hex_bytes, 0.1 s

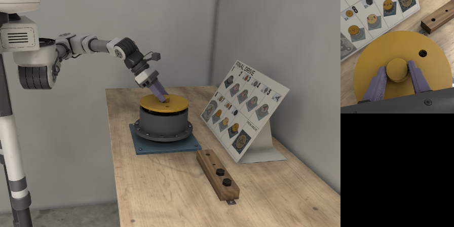R -9 404 1169, 65 75 -14, -21 0 -98, 39. Base. Camera 574, 1 37 93, 100 -4 0

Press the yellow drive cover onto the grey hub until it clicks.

800800800800800800BE1800800800
